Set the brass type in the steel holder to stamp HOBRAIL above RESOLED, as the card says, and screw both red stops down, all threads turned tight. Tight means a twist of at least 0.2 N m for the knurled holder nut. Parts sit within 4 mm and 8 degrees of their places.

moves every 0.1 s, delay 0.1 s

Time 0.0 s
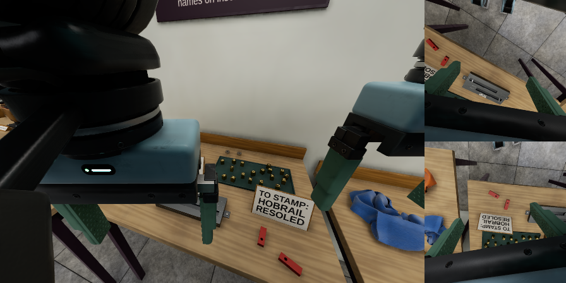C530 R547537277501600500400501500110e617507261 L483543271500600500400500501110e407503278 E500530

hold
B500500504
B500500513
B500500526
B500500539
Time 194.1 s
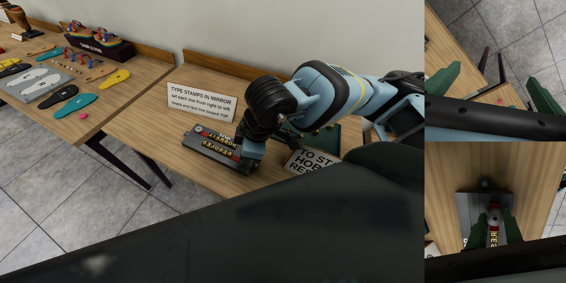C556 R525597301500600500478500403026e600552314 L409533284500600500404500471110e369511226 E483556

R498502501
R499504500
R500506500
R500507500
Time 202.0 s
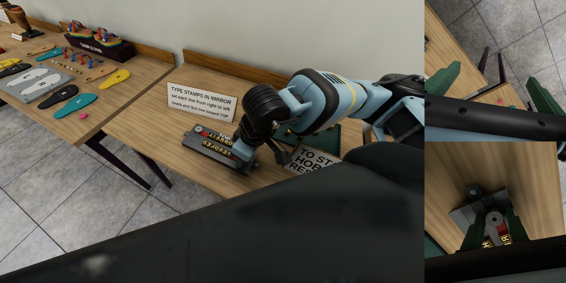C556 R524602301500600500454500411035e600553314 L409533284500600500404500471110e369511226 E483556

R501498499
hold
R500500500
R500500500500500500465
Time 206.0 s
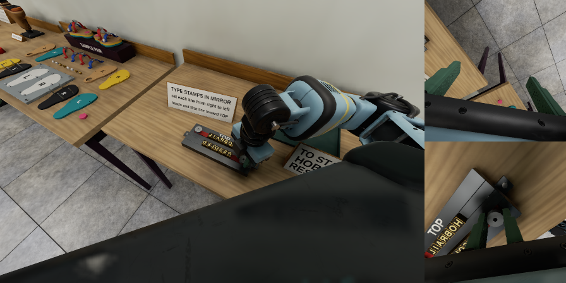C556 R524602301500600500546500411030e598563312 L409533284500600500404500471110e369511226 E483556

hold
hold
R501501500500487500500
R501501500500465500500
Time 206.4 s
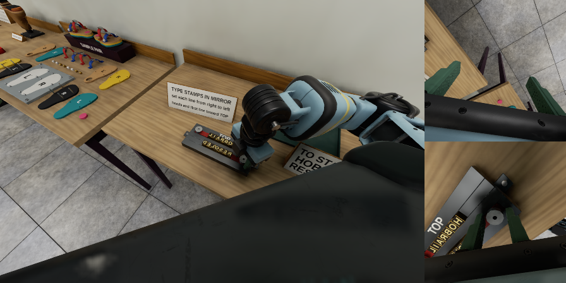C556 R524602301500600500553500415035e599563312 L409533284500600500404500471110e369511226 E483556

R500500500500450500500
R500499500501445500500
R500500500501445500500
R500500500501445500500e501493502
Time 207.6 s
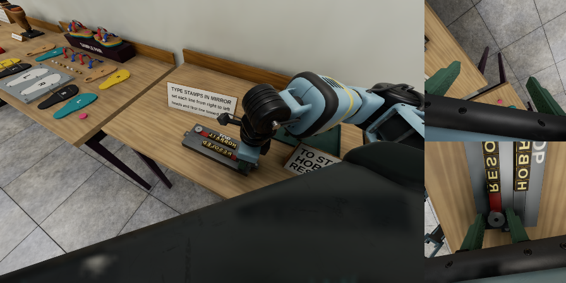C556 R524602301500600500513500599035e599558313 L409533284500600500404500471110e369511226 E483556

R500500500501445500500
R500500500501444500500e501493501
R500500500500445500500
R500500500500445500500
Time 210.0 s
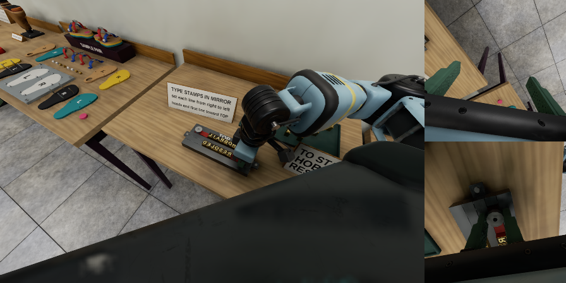C556 R524602301500600500434500425026e600553314 L409534284500600500404500471110e369511226 E483556

R500500499499555501500
R500500499499556501500
R500500499499555500500e500501500
R499500499499555500500
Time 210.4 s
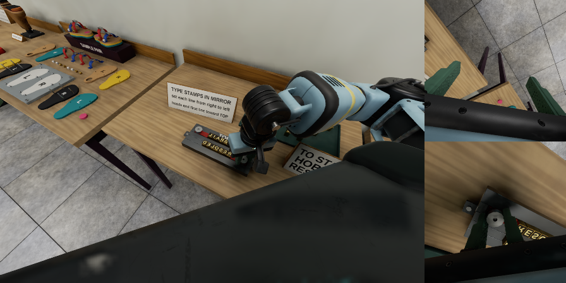C556 R524603301500600500400500498026e600555313 L409534284500600500404500471110e369511226 E483556

R499499499499556500500
R499499499499556500500
R499499499499556501500
R499499499499555501500e501502499
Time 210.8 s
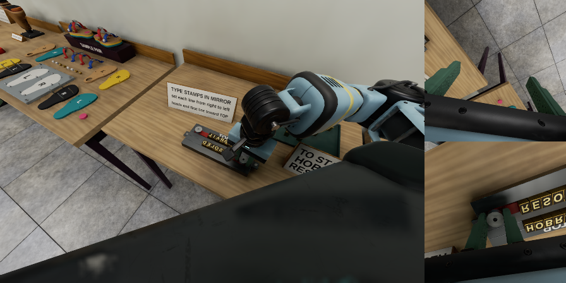C556 R524602301500600500432500573026e600557313 L409534284500600500404500471110e369511226 E483556

R499499499499555500500
R499499499499555500500
R499499499500555500500
R499499499500555500500e500503500
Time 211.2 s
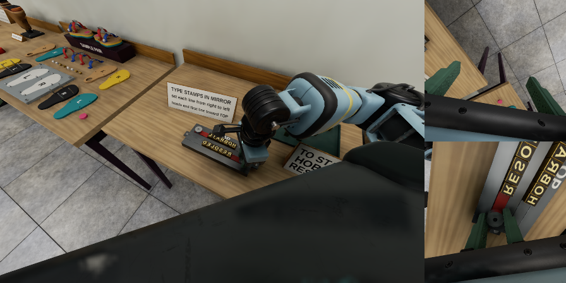C556 R524602301500600500508500600026e599558313 L409534284500600500404500471110e369511226 E483556

R499499499499556501500
R499499499499556501500
R499499499499556500500e500502500
R499499499499555500500
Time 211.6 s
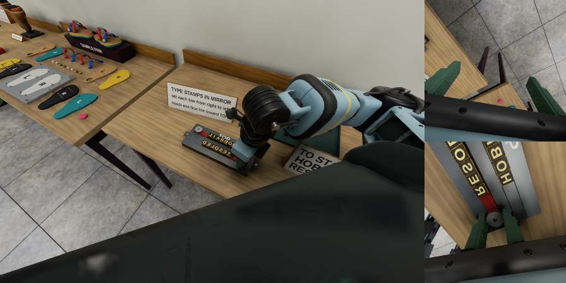C556 R524603301500600500579500561026e599560312 L409534284500600500404500471110e369511226 E483556

R499499499499555500500
R499499499499555501500
R499499499499556501500e500503499
R499499499499556500500
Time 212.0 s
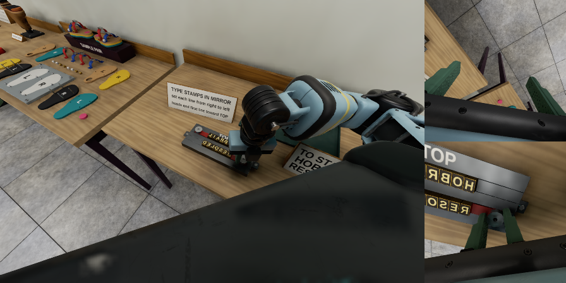C556 R524603301500600500598500483026e599562312 L409534284500600500404500471110e369511226 E483556

R499499499499556500500
R499499499499555501500
R499499500499551501500e500503499
R500499500500532500500
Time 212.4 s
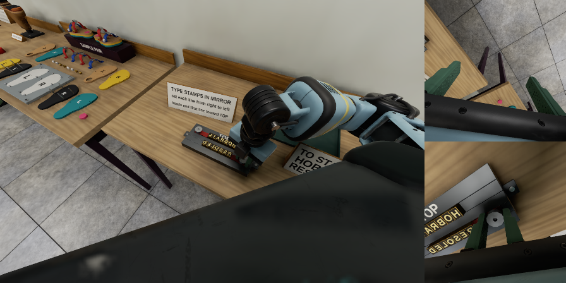C556 R524602301500600500555500417026e599563311 L409533284500600500404500471110e369511226 E483556

R500499500500512500500
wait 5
R500498500
hold
hold
R500498500500500500510
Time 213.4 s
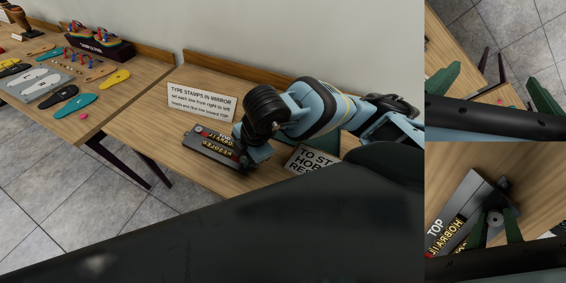C556 R524602301500600500546500411026e599563311 L409533284500600500404500471110e369511226 E483556

R500498500500500500509
hold
hold
R500500500500488500500
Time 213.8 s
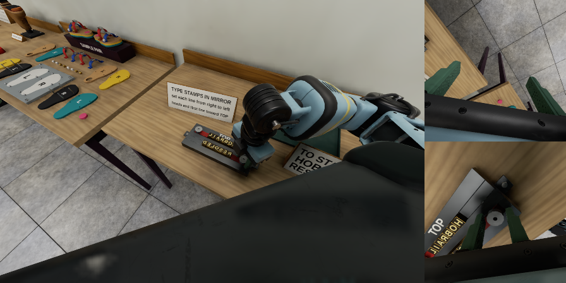C556 R524602301500600500546500411035e599563312 L409533284500600500404500471110e369511226 E483556

R500500500500465500500
R500500500501450500500
R500500500501446500500
R500500500501445500500e501494501
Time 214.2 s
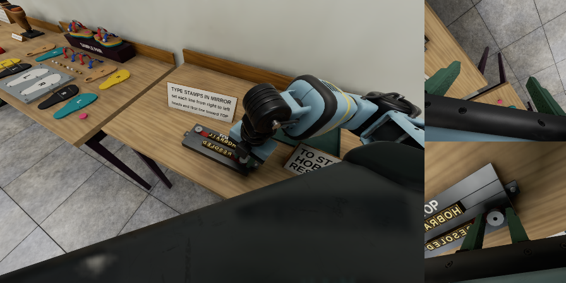C556 R524602301500600500585500448035e599562312 L409533284500600500404500471110e369511226 E483556

R500501500501444500500
R500500500501444500500
R500500500500445500500
R500500500500445500500e501494501
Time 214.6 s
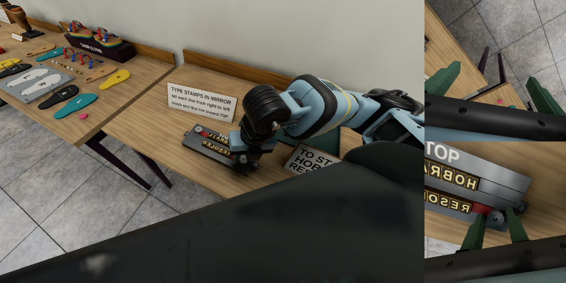C556 R524602301500600500596500529035e599561312 L409534284500600500404500471110e369511226 E483556

R500500500501445500500
R500500500501444500500
R500500500501444500500
R500500500501445500500e501494501
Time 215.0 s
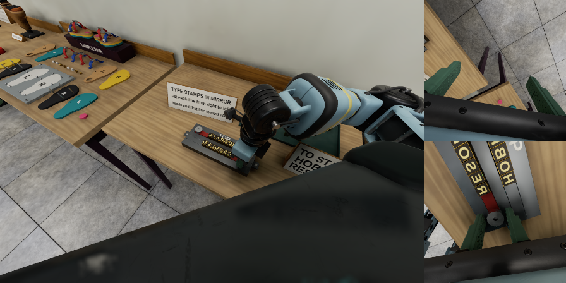C556 R524602301500600500543500590035e599559313 L409534284500600500404500471110e369511226 E483556

R500500500500445500500
R500500499500445500500
R500500500501444500500
R500500500501444500500
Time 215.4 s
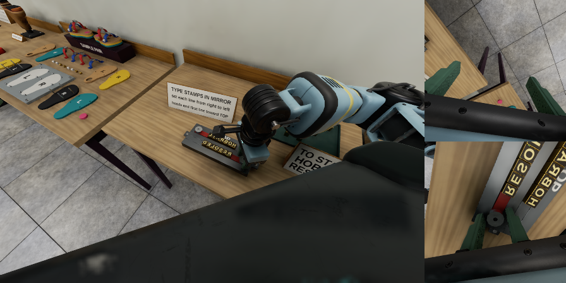C556 R524602301500600500462500593035e600557313 L409534284500600500404500471110e369511226 E483556

R500500500500445500500e501494501
R500500500500445500500
R500499500501445500500
R500500500501445500500
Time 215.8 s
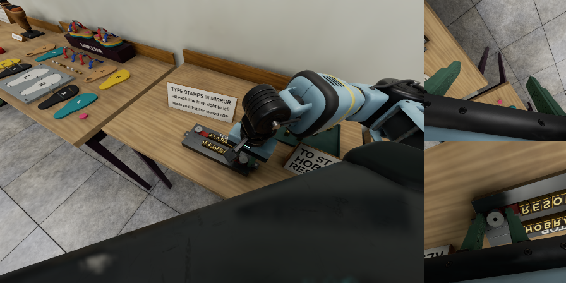C556 R524602301500600500406500534035e600555313 L409534284500600500404500471110e369511226 E483556

R500500500501444500500
R500500500500445500500e500494501
R500500500500445500500
R500500500501445500500
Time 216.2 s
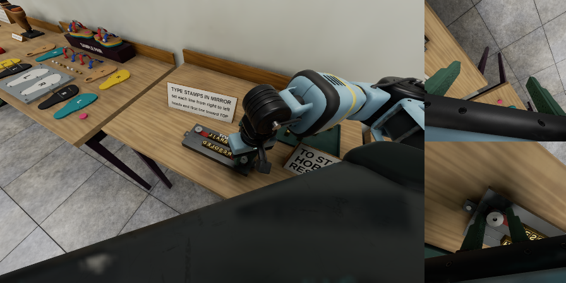C556 R524602301500600500411500454035e600553314 L409534284500600500404500471110e369511226 E483556

R500500500501444500500
R500500500501456500500
R500500500500480500500
hold
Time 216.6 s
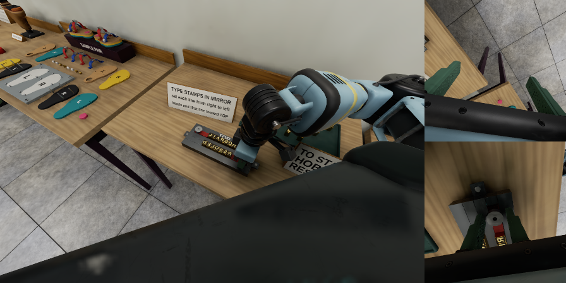C556 R524602301500600500462500408035e600553314 L409533284500600500404500471110e369511226 E483556

R500500500500500500500
R500500500500500500465
hold
hold
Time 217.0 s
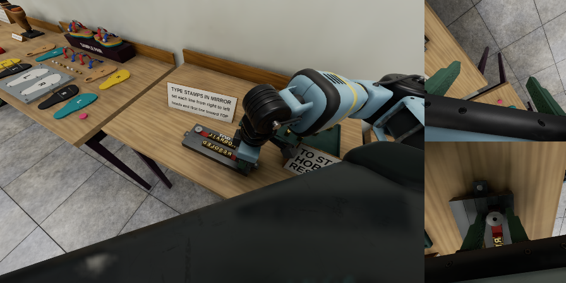C556 R524602301500600500463500407026e600553314 L409533284500600500404500471110e369511226 E483556

hold
R500500500500513500500
R500500500500535500500e499500500
R499500500499550500500
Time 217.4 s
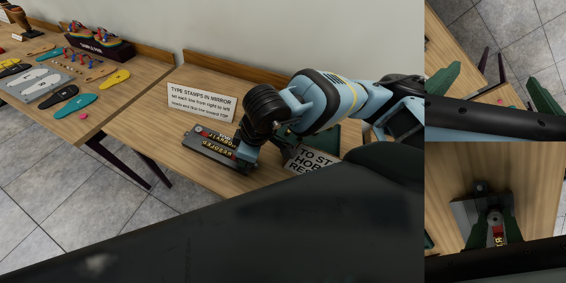C556 R524602301500600500450500414026e600553313 L409533284500600500404500471110e369511226 E483556

R499500500499555500500
R500500500499555500500e500501500
R500500500499555500500
R500500500500555500500
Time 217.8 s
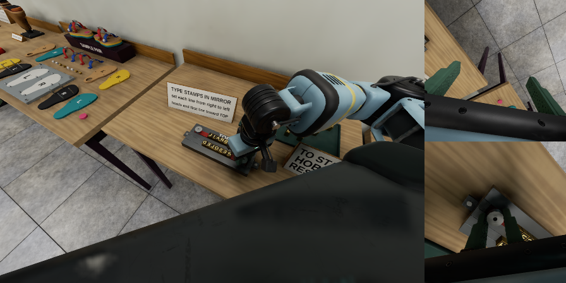C556 R524602301500600500403500477026e600554313 L409533284500600500404500471110e369511226 E483556

R500500500500556500500
R499500500499555501500
R499500500499555501500e500501499
R500499500499556500500
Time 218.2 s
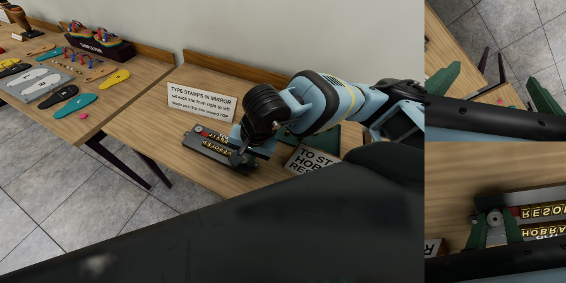C556 R524602301500600500418500557026e600556313 L409533284500600500404500471110e369511226 E483556

R500499500500556500500
R500499500500556500500
R500499500499555500500
R500499500499555500500e500502500
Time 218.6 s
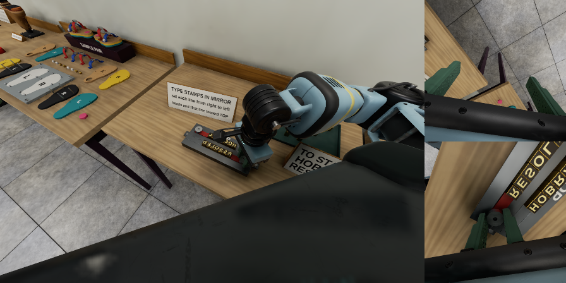C556 R525602301500600500487500599026e600558313 L409533284500600500404500471110e369511226 E483556

R500499500499555500500
R500499500499555500500
R500499500499556500500
R500499500499555500500e500502499
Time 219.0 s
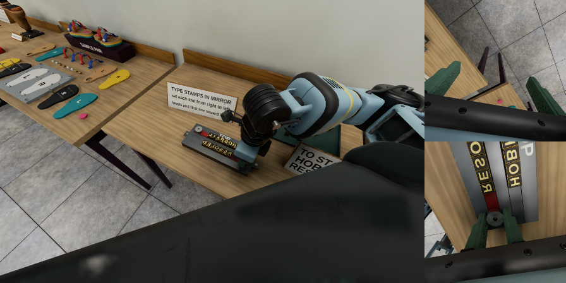C556 R525602301500600500565500576026e600560312 L409533284500600500404500471110e369511226 E483556

R500499500500555500500
R500499500500556500500
R500499500499555500500e500503500
R500499500499555500500
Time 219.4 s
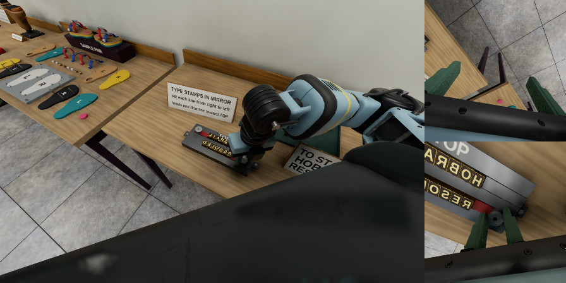C556 R524602301500600500600500503026e599561312 L409534284500600500404500471110e369511226 E483556

R500499500499556500500
R500499500500556500500
R500499500500555500500e499503499
R500499500499543500500
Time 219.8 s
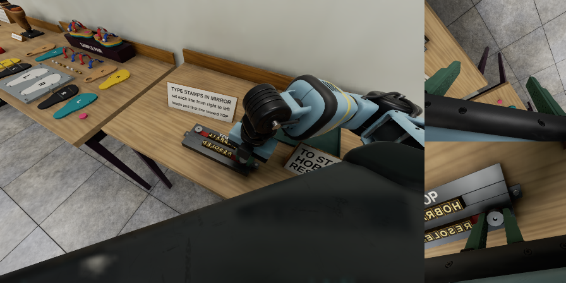C556 R524602301500600500570500428026e599563312 L409533284500600500404500471110e369511226 E483556

R500499500499521500500
R500499500500506500500
hold
hold
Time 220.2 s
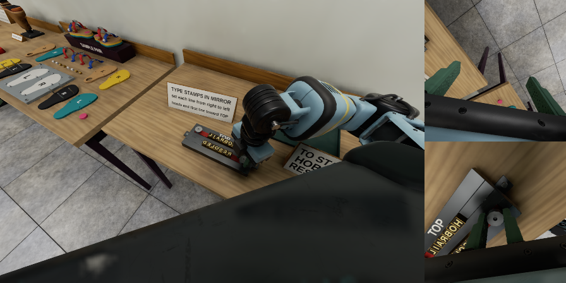C556 R524602301500600500546500411026e599564311 L409534284500600500404500471110e369511226 E483556

R500499500500499500510
R500499500500499500509
hold
hold
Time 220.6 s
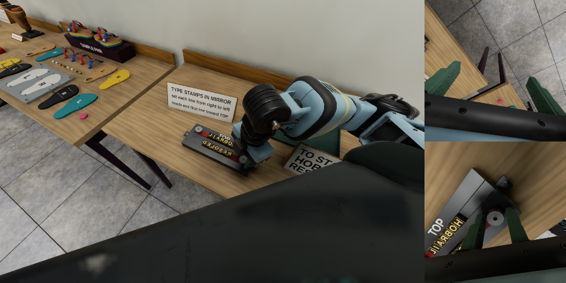C556 R524602301500600500546500411035e599564312 L409534284500600500404500471110e369511226 E483556

R500500499500488500500
R500500499501467500500
R500500500501453500500
R500500500501448500500e501493502
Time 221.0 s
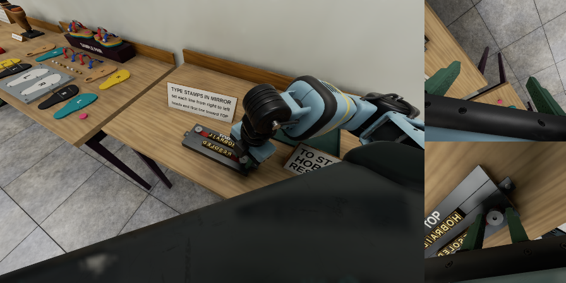C556 R524602301500600500572500431035e599563312 L409534284500600500404500471110e369511226 E483556

R500500500500447500500
R500500500500447500500
R500500500501448500500
R500500500501448500500
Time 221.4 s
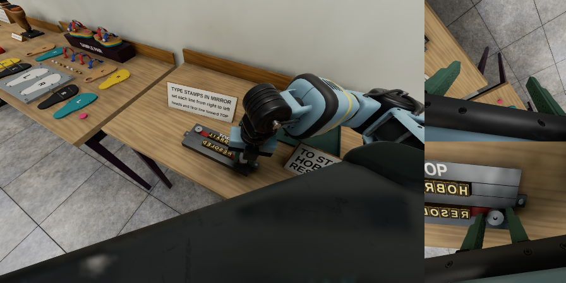C556 R524602301500600500600500503035e599561312 L409533284500600500404500471110e369511226 E483556

R500500500501448500500e501494501
R500500500501447500500
R500500500500447500500
R500500500500447500500
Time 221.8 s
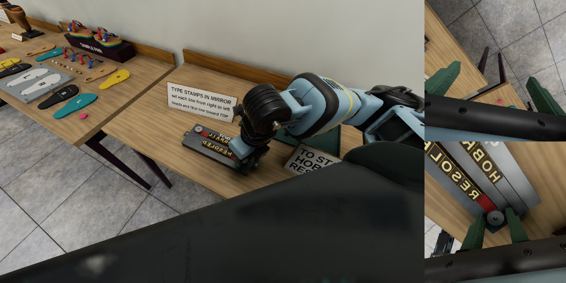C556 R524602301500600500569500573035e599559313 L409533284500600500404500471110e369511226 E483556

R500500500501447500500
R500500500501448500500e501494501
R500500500500448500500
R500500500500447500500
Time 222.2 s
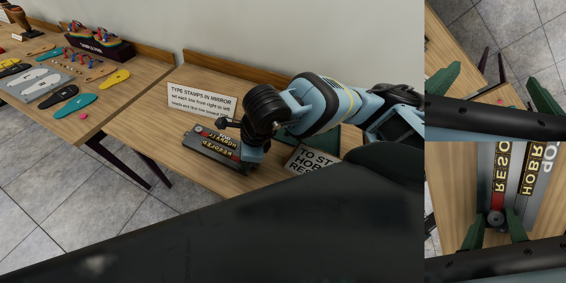C556 R524602301500600500496500600035e600557313 L409533284500600500404500471110e369511226 E483556

R500500500501447500500
R500500500501447500500
R500500500501448500500e501494501
R500500500500447500500
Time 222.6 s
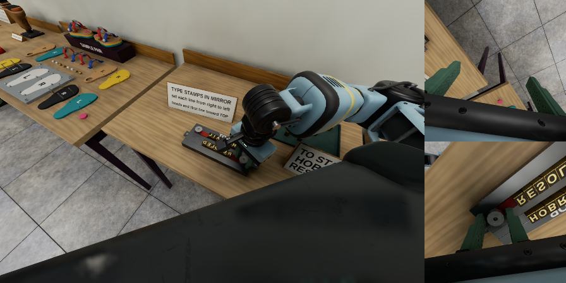C556 R524602301500600500425500567035e600556313 L409533284500600500404500471110e369511226 E483556

R500500500500448500500
R500500500501448500500
R500500500501447500500
R500500500500447500500e500494501
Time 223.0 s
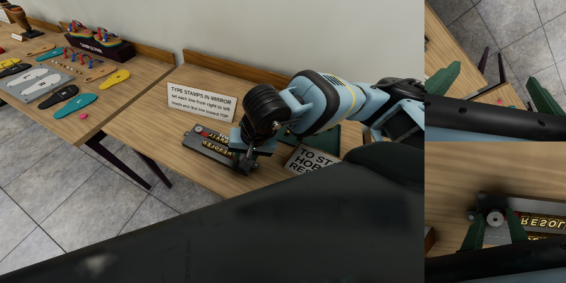C556 R524602301500600500400500494035e600554313 L409533284500600500404500471110e369511226 E483556

R500500500500448500500
R500500501501447500500
R500500500501458500500
R500501500500480500500
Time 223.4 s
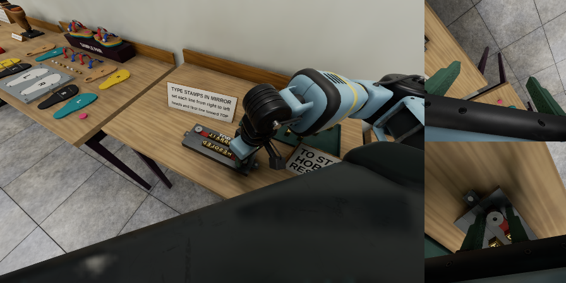C556 R524602301500600500433500426035e600553314 L409533284500600500404500471110e369511226 E483556

R500501500500495500500
hold
hold
R500500500500500500465
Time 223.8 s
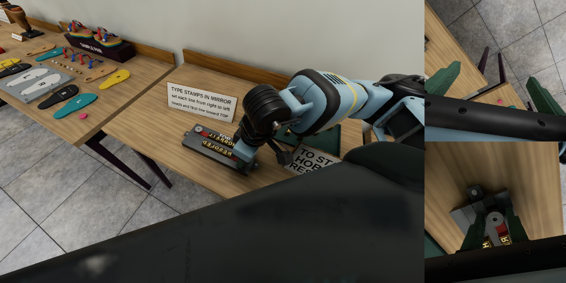C556 R524602301500600500441500420035e600553313 L409533284500600500404500471110e369511226 E483556

hold
hold
hold
R500500500500504500500
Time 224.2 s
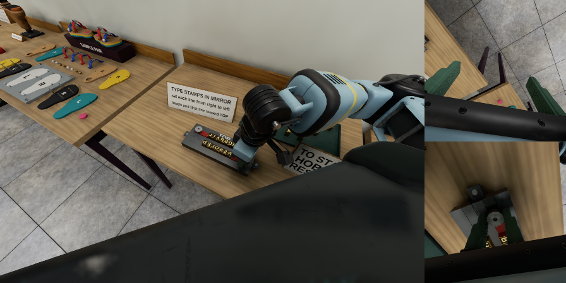C556 R525602301500600500441500419026e600553313 L409533284500600500404500471110e369511226 E483556

R500500500500522500500
R500500500499541500500e500502499
R500500500499550500500
R500500500499552500500
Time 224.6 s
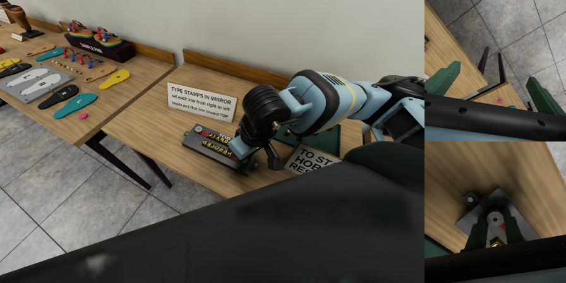C556 R524602301500600500409500459026e600554313 L409534284500600500404500471110e369511226 E483556

R500500500499552500500e500501500
R500500500500551500500
R500500500500551500500
R500500500499552500500
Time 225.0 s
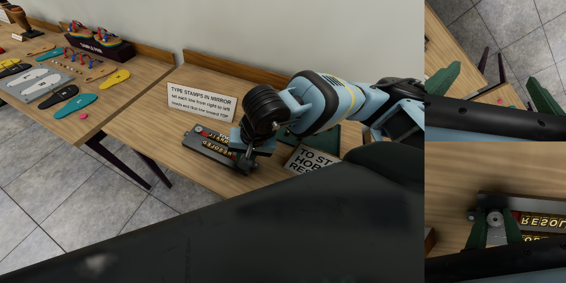C556 R525602301500600500406500535026e600555313 L409533284500600500404500471110e369511226 E483556

R500500500499552501500
R500500500500552500500e501501500
R500500500500551500500
R500500500499552500500
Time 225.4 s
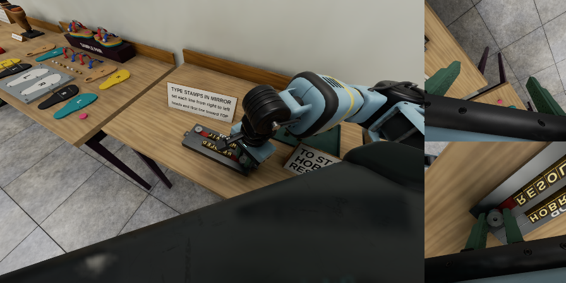C556 R524602301500600500458500591026e600557313 L409533284500600500404500471110e369511226 E483556

R500500500499551500500
R500500500499552500500
R500500500499552500500e500501500
R500500500499552500500
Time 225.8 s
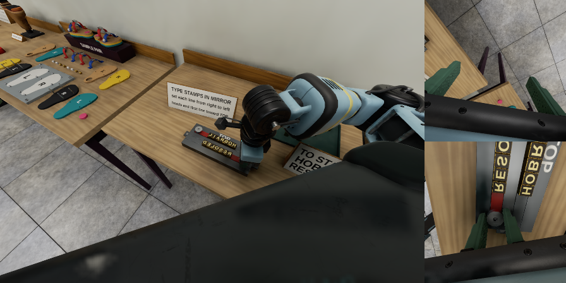C556 R524602301500600500534500594026e600558313 L409533284500600500404500471110e369511226 E483556

R500500500499552500500
R500500500499551500500
R500500500499552500500
R500500500500552500500e500502499
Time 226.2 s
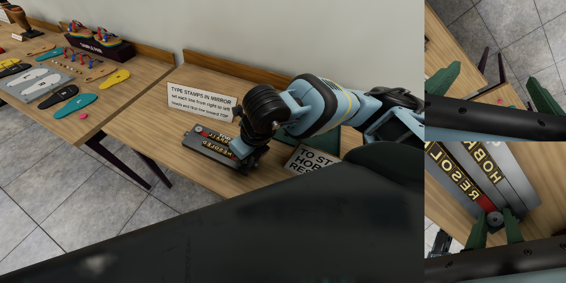C556 R524602301500600500590500544026e599560312 L409533284500600500404500471110e369511226 E483556

R500500500500553500500
R500500500499549500500
R500500500499530500500
R500500500500511500500
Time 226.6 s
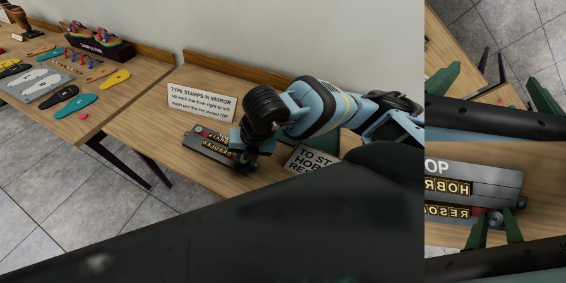C556 R524603301500600500598500481026e599562312 L409534284500600500404500471110e369511226 E483556

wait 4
R500501500
hold
hold
R500501500500513500500
R500501500500526500500
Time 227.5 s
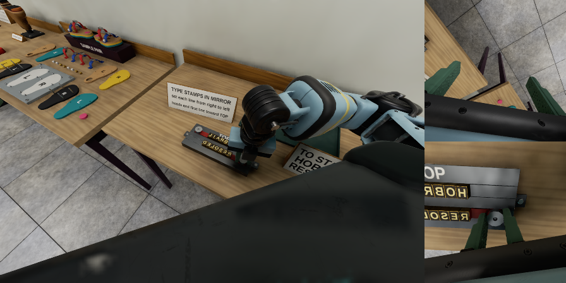C556 R524603301500600500597500477026e599562312 L409534284500600500404500471110e369511226 E483556

R500501500500531500500e501501500
R500501500499529500500
R500501500499518500500
R500500500500507500500
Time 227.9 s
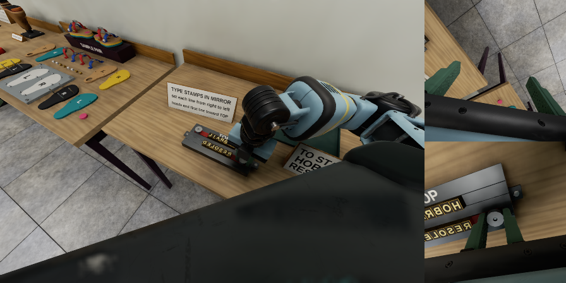C556 R524603301500600500580500440026e599563312 L409534284500600500404500471110e369511226 E483556

hold
hold
R500500500500514500500
R500500500500528500500
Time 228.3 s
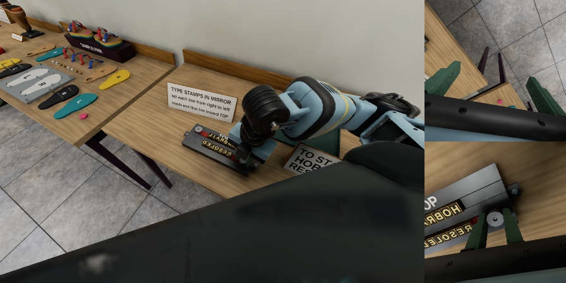C556 R524603301500600500577500436026e599563312 L409534284500600500404500471110e369511226 E483556

R500500500500533500500
R500500500500530500500
R500500500500519501500
hold
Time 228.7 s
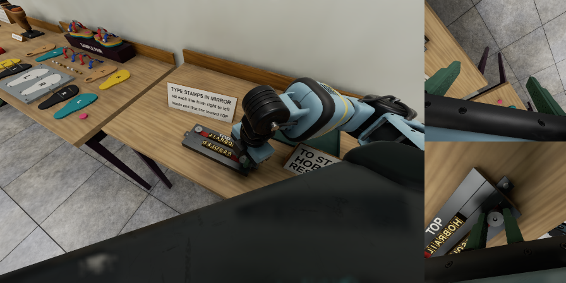C556 R524603301500600500542500409026e599565311 L409534284500600500404500471110e369511226 E483556

hold
R500500500500501500510
hold
hold
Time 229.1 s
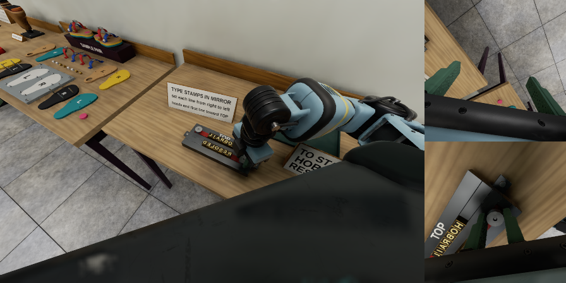C556 R524603301500600500539500408036e599565311 L409534284500600500404500471110e369511226 E483556

hold
hold
R500494500
R500487500500499500500e498489505
R499478500500495500500e498476508
